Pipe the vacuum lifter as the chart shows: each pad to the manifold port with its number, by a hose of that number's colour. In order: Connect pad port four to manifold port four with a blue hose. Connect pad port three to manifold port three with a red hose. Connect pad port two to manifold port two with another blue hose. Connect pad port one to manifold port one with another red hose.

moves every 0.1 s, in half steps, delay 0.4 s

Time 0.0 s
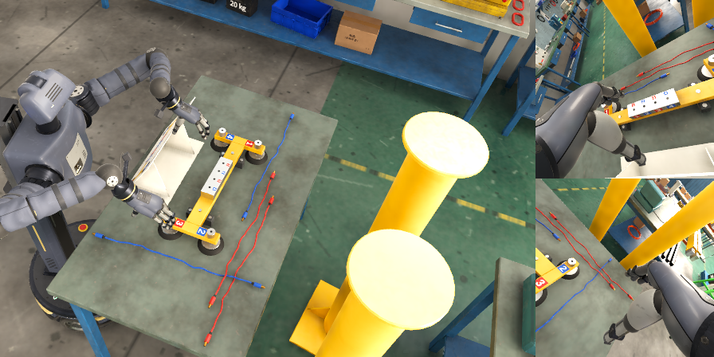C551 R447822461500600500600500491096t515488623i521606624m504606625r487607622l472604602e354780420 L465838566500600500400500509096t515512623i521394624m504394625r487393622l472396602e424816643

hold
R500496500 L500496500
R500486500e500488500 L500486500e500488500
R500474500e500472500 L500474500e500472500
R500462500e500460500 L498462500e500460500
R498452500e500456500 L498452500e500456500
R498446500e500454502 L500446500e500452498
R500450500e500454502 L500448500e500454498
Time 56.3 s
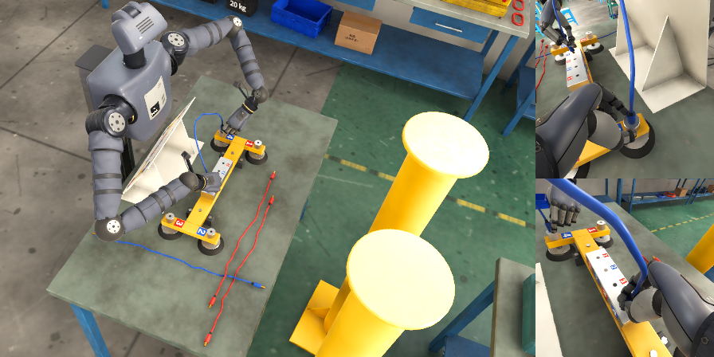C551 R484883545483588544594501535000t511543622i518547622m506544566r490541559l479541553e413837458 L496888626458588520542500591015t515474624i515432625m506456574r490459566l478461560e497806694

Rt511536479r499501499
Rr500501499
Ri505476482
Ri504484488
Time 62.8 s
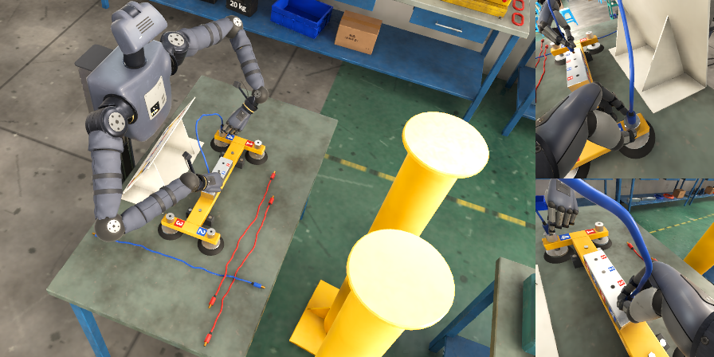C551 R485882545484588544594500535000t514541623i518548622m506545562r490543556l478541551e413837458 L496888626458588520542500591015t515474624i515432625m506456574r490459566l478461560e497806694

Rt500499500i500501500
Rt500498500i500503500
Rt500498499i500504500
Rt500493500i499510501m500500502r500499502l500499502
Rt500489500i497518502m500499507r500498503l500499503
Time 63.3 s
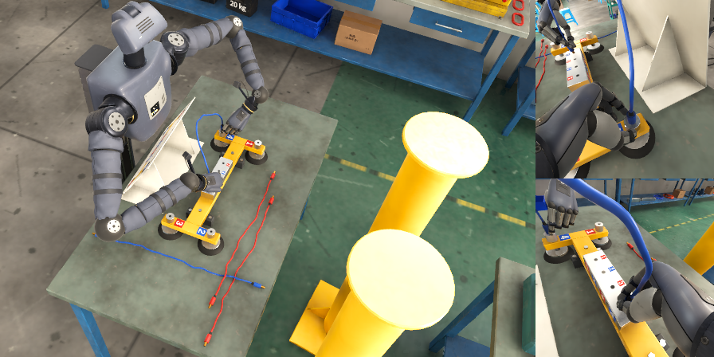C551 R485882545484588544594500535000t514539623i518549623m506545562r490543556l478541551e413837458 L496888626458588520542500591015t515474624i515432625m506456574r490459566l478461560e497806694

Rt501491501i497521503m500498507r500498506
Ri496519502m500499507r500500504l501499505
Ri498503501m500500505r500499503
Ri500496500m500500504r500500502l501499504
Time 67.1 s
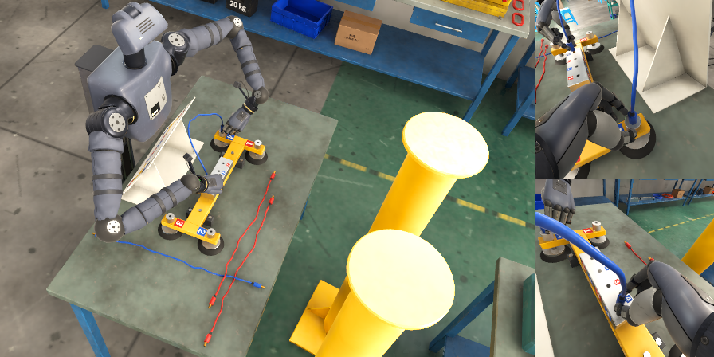C551 R486882543484588544594500534003t515533624i516558625m507544563r490541556l478542551e413836457 L497888625458588520542500591015t515474624i515432625m506456574r490459566l478461560e497806694

hold
hold
R498510498500500500500t503532486i506469484 L500500500
R496516498502500498500t503534484i507467482
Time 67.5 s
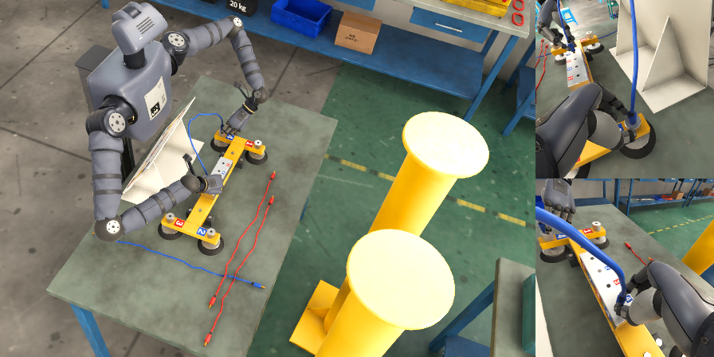C551 R486883543485588544594498534003t516533624i516558625m507545563r490543556l478542551e413836457 L497888625458588520542500591015t515474624i515432625m506456574r490459566l478461560e497806694

R494520495502500496500t503535483i507466481
R494526495500500496500
R495528493500500496500
R495530493
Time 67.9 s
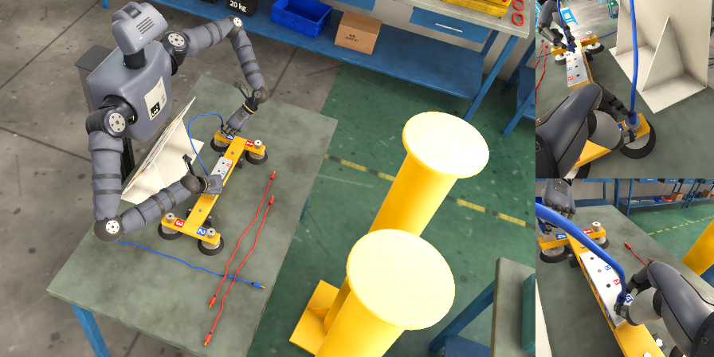C551 R486883543486588545594498534003t517533624i516557625m507545563r490543556l478542551e413836457 L496888626458588520543500591015t515474624i515432625m506456574r490459566l478461560e497806694

R494530495498500500500
R494528495
R492524495
hold
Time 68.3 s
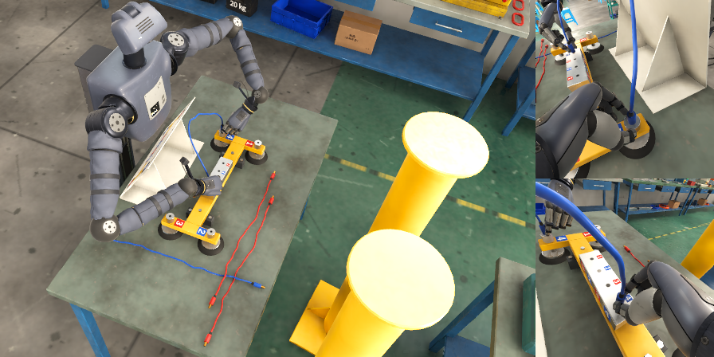C551 R486884543490588547594492534002t519535624i516558625m507545563r490543556l478542551e410836457 L496888626458588520542500591015t515474624i515432625m506456574r490459566l478461560e497806694

hold
hold
R496518498495500508500t499531486i507467483
R496512498495500514500t499529487i506468484
R498506500501500514500t499528487i506469484
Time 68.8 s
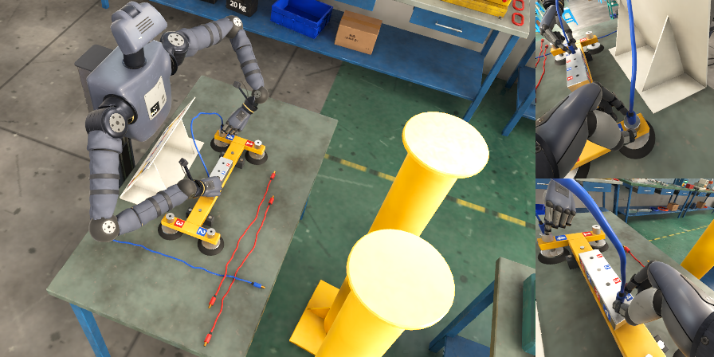C551 R486885543491588547594491534002t520535623i516558625m507545563r490543556l478542551e409837457 L496888626458588520542500591015t515474624i515432625m506456574r490459566l478461560e497806694

R500502500507500515500t499528488i506470485
R500504498519500514500t499528488
R498504496529500515500
R498506496533500513500t500528488i505472486
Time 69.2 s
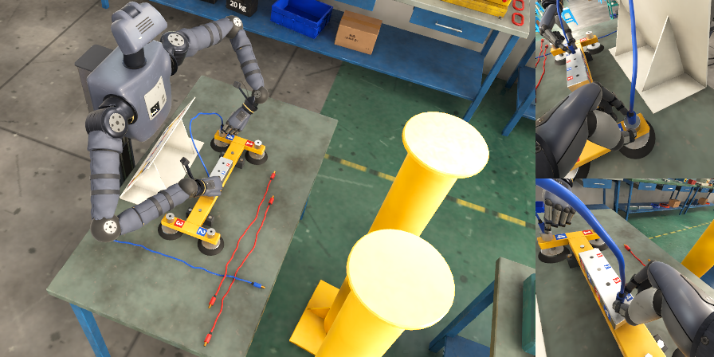C551 R486885543488588546594495534002t520535624i516559626m507545563r490543556l478542551e411837457 L496888626458588520542500591015t515474624i515432625m506456574r490459566l478461560e497806694

R500504496531500513500t501528488
R498498496519500508500t501528488i505472487
R498494500
R498492500
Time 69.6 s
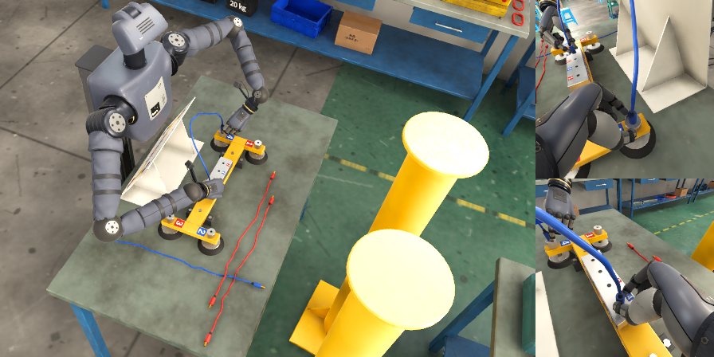C551 R486885543479578559594500534003t518534624i516558625m507545563r490543556l478542551e411836457 L497888625458588520543500591015t515474624i515432625m506456574r490459566l478461560e497806694

Rt503527488
hold
Rt505527488
Rt504520492i504478490
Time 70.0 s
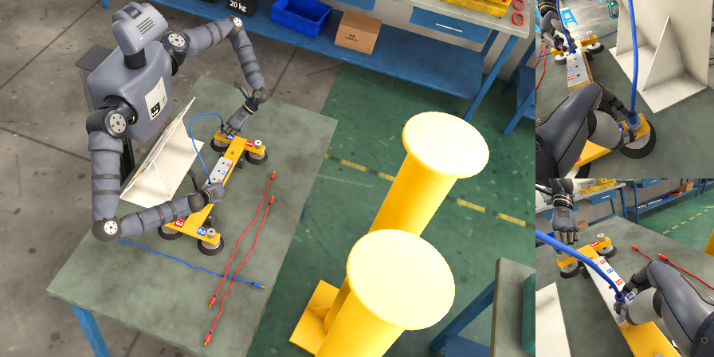C551 R486885543476570567594500534003t517534624i516559626m507545563r490543556l478542551e411837457 L497888625457588520542500591015t515474624i515432625m506456574r490459566l478461560e497806694

Rt501507498i501492498
R500496500t500499500i500501500
Rt500498500i500502500
Rt500497500i500503500
Rt501497500i500504500
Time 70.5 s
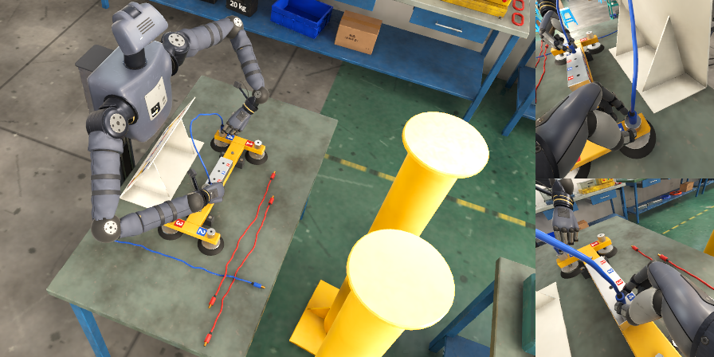C551 R486885543476570567594500534003t516534624i516559626m507545563r490543556l478542551e411837457 L497888625457588520542500591015t515474624i515432625m506456574r490459566l478461560e497806694

Rt500493500i500507499m500499505r500500503l501498502
Rt500495500m500499504r500499504l500499502
Rm500499507r500498507l500498505
Ri500501500m499500506r500499504
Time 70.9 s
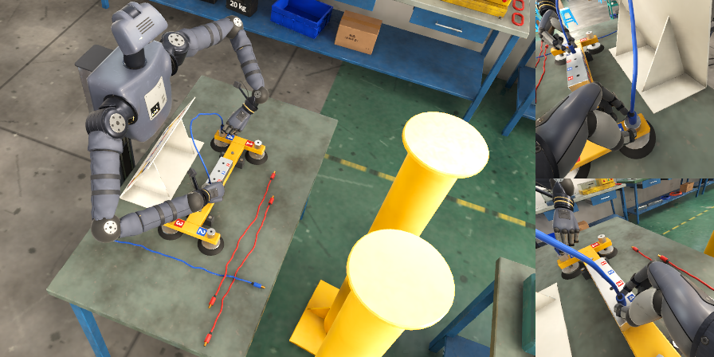C551 R486884543476570567594500534007t515531624i516562626m507545563r490543556l478542551e411837457 L496888625458588520542500591015t515474624i515432625m506456574r490459566l478461560e497806694

Rm499500506r499501503
Rm500500502r500500502l501500502
Rm500500502r500500502
Ri499499500l500500502
